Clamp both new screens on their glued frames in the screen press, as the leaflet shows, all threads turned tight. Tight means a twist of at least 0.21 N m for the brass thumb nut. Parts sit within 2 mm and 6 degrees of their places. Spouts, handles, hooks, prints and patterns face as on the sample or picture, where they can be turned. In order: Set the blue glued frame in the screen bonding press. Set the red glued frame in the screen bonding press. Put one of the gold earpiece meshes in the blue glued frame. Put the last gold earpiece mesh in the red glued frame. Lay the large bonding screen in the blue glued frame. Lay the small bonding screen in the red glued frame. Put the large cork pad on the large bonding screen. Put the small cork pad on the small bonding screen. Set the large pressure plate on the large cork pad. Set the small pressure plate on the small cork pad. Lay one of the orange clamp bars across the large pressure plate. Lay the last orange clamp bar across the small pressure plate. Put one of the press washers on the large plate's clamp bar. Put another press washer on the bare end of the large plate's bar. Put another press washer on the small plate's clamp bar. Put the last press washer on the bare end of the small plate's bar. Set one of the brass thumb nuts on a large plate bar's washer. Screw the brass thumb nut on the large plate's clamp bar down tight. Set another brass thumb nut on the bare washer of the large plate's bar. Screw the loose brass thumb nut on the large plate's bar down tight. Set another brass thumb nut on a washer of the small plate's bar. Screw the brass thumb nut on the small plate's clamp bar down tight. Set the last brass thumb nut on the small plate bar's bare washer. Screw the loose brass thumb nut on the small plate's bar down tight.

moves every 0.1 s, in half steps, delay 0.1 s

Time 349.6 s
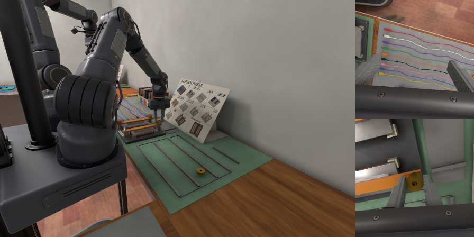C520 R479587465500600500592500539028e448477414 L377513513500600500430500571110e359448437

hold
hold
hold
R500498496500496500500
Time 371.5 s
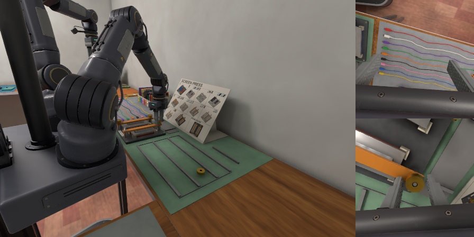C520 R479588465500600500533500594039e457476412 L377513513500600500430500571110e359448437

R500500496500386500500
R500498498500384500500
R500498498500386500500
R500498498500384500500
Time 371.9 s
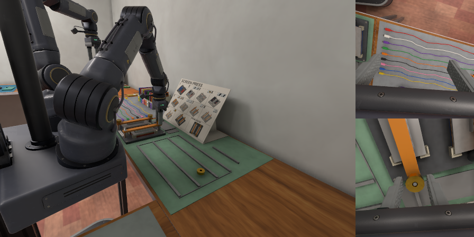C520 R479588465500600500450500587039e466475410 L377513513500600500430500571110e359448437

R500498496500384500500
R500498496500384500500
R500500498500384500500
R500500498500384500500
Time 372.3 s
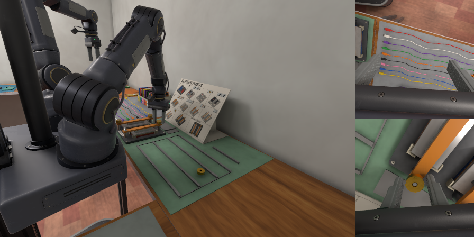C520 R479588465500600500402500520039e475476408 L377513513500600500430500571110e359448437

R500500498500382500500
R500498496500384500500
R500498498500384500500
R500498498500384500500
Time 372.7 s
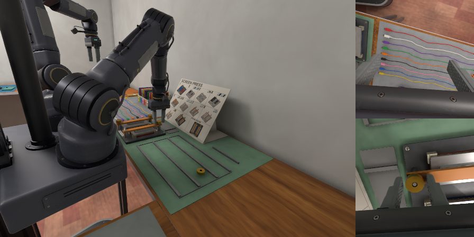C520 R479588465500600500421500439039e484478406 L377513513500600500430500571110e359448437

R500500498500384502500
R500500498500386502500
R500498496500388500500
R500498496502408500500
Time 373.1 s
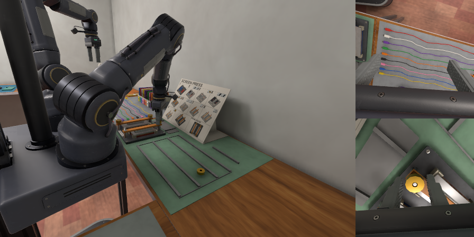C520 R479588466500600500495500400039e492483404 L377513513500600500430500571110e359448437

R500498498502434500485
R500500498500462500500
hold
hold
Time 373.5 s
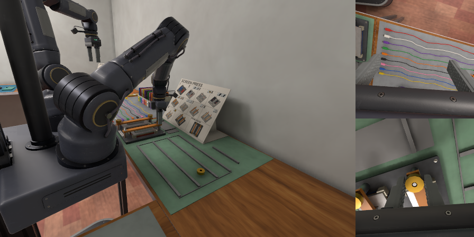C520 R479588466500600500536500407028e496485403 L377513513500600500430500571110e359448437

R500498496500502500493
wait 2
R500498496500522500500
R500498496500548500500
R500498496500578500500
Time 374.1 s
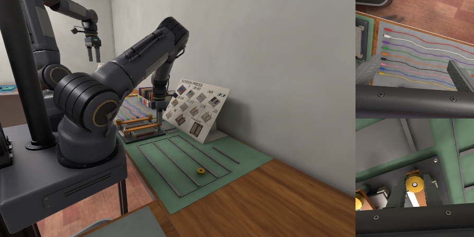C520 R479588465500600500530500405028e496485403 L377513513500600500430500571110e359448437

R500498496500600500500
R500498496500612500500
R500498498500610500500
R500498498500612500500
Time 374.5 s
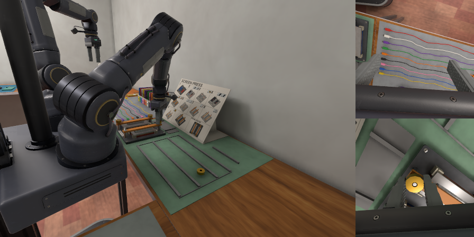C520 R479588465500600500464500407027e490481404 L377513513500600500430500571110e359448437

R500498498500612500500
R500498498500610500500
R500498498500612500500
R500498498500610500500
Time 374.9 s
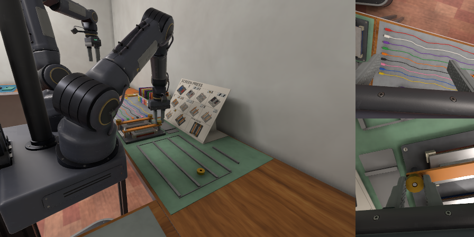C520 R479588465500600500407500463027e483478406 L377513513500600500430500571110e359448437

R500498498498608500500
R500498498498590500500
R500498498500566500500
R500498498500556500500
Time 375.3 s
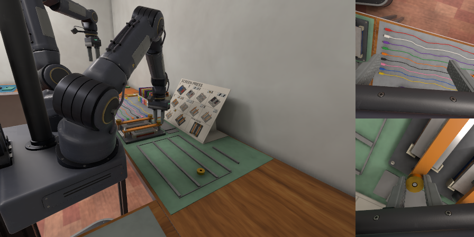C520 R479588465500600500407500536028e475476408 L377513513500600500430500571110e359448437

R500498498500554500500
R500498498500554500500
R502498498500554500500
R502498498500554500500
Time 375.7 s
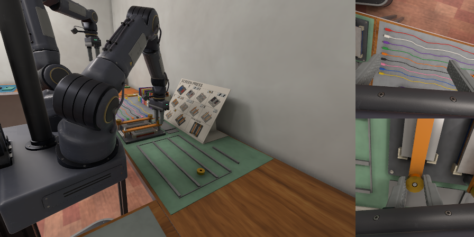C520 R479588465500600500429500570027e471475409 L377513513500600500430500571110e359448437

R502498498500554500500
R502498498500554500500
R502498498500554500500
R502498498500554500500
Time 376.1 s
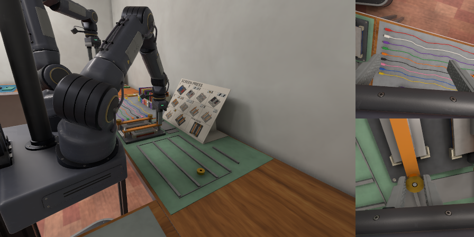C520 R479588465499600500461500592027e467475410 L377513513500600500430500571110e359448437

R502498498500554498500
R502498498500554498500
R502498498500552500500
R500498498500480500504
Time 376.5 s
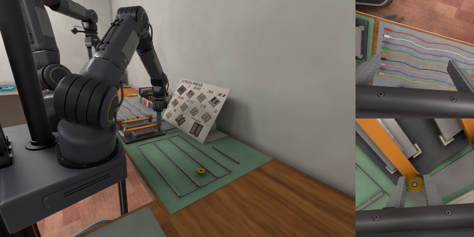C520 R479588465500600500500500600028e462475411 L377513513500600500430500571110e359448437

hold
hold
hold
hold
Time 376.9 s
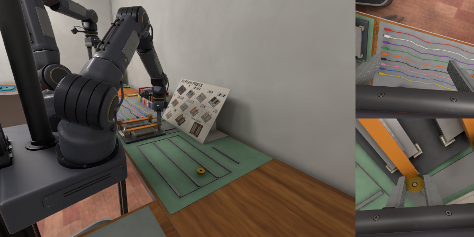C520 R479588465500600500492500600028e463475411 L377513513500600500430500571110e359448437

R500498498500510500500
R500498498500520500500
R500498498500518500500
R498498498502510500500
hold
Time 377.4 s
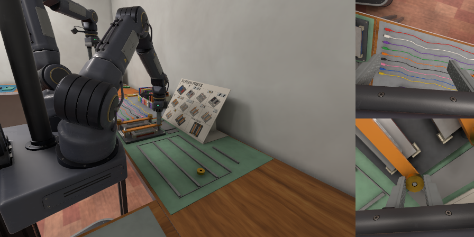C520 R479588465500600500500500600028e462475411 L377513513500600500430500571110e359448437

hold
R500498498500502500512
hold
hold
hold
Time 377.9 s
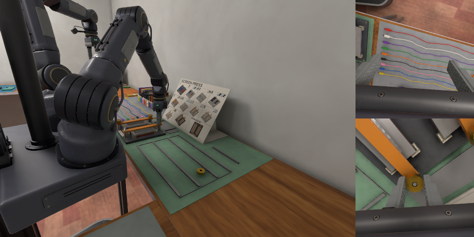C520 R479588465500600500501500600030e462475411 L377513513500600500430500571110e359448437

hold
hold
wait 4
R500500494
hold
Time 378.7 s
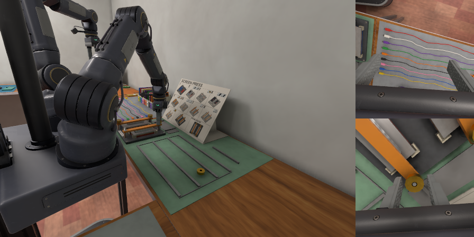C520 R479588466500600500502500600040e462475411 L377513513500600500430500571110e359448437

hold
hold
R502486498
R504472494500500500503
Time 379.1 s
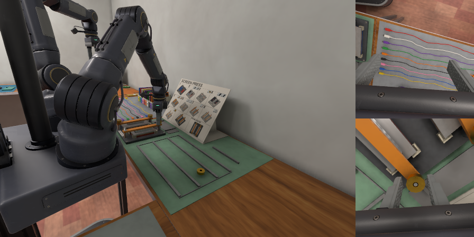C520 R479588465500600500502500600040e462475411 L377513513500600500430500571110e359448437

R509462482500496500500
R518462463500490500500
R533474440500482500500
R546494420500474500500
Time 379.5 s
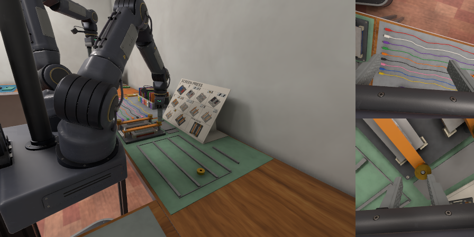C520 R482581460500600500497500600042e463470406 L377513513500600500430500571110e359448437

R553508405500464502500
R561510395500456500500
R561510393500448500500
R559510395500446500500
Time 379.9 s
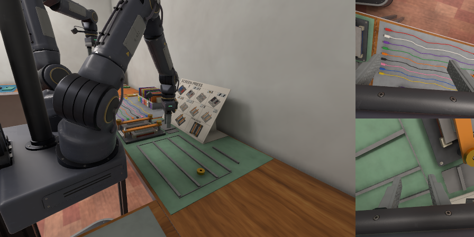C520 R493582440500600500470499595043e473463395 L377513513500600500430500571110e359448437

R561510393500442500500
R559510395500442500500
R560510391500442500500
R561510393500442498500
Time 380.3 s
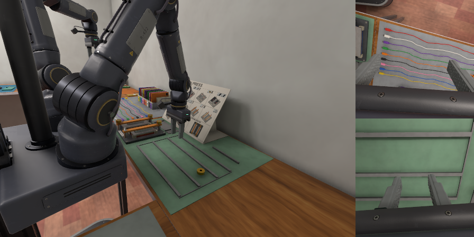C520 R506584418499600501433499574043e486460381 L377513513500600500430500571110e359448437

R561510393500444498500
R559510397500450500500
R559510397500454500500
R557512401500460500500
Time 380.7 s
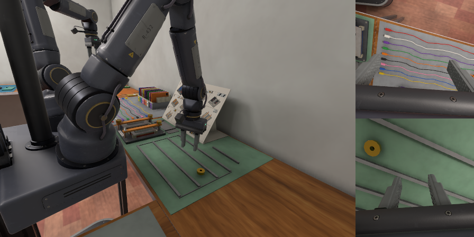C520 R518587395499600501410499543043e497460365 L377513513500600500430500571110e359448437

R546520418498470498500
R537528436498480498500
R520530463500488500500
R509528482
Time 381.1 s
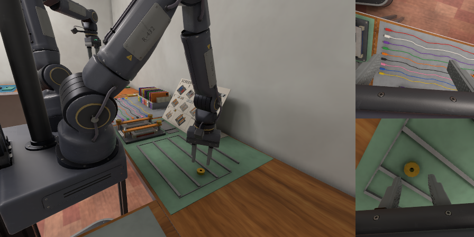C520 R528592379500600500403500524043e503462354 L377513513500600500430500571110e359448437

R502516494
hold
hold
hold
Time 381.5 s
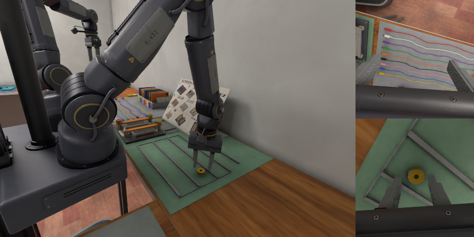C520 R528595378499600501403499523043e506465353 L377513513500600500430500571110e359448437

hold
R498498500
R498498502
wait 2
R498500498
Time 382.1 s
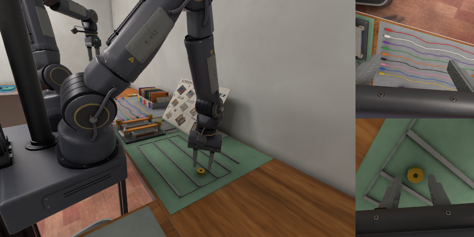C520 R528595379499600501403499523043e506465354 L377513513500600500430500571110e359448437

hold
R498504498
R498510498498502498500
R498516496
R496522496
R496524496
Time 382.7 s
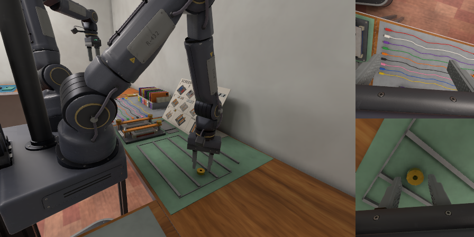C520 R528597379500600500403500524043e507466356 L377513513500600500430500571110e359448437

R498520498
R500510498
hold
R500500498
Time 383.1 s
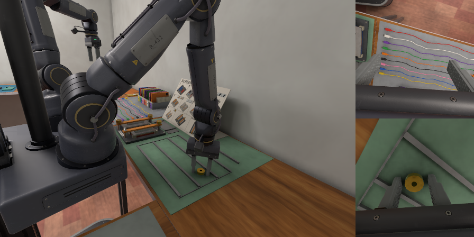C520 R527601378500600500403500524043e509469358 L377513513500600500430500571110e359448437

R500500498500500500480
hold
hold
hold
hold
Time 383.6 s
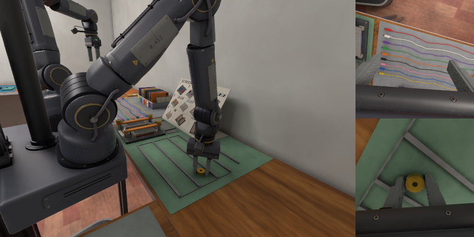C520 R527601378500600499403500524029e510469358 L377513513500600500430500571110e359448437

hold
R498498500500500500492
hold
R498500498500500500504
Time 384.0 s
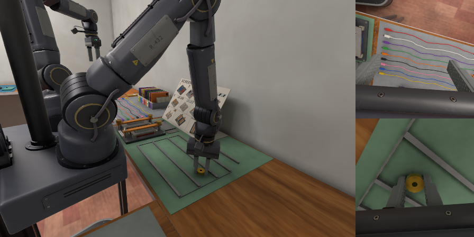C520 R527601378500600499403500524027e510469359 L377513513500600500430500571110e359448437

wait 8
R500500498
hold
hold
R498488498
R492474502500496500500
R475462515502484500500
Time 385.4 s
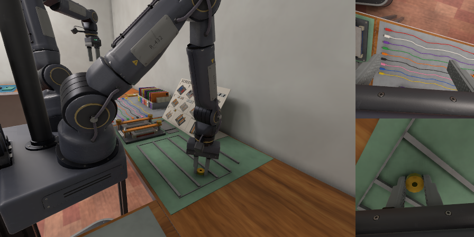C520 R527600378500600499403500524028e509468358 L377513513500600500430500571110e359448437

R455460528500470500500
R438470541500454500500
R426486550500440500500
R422496550500430500500
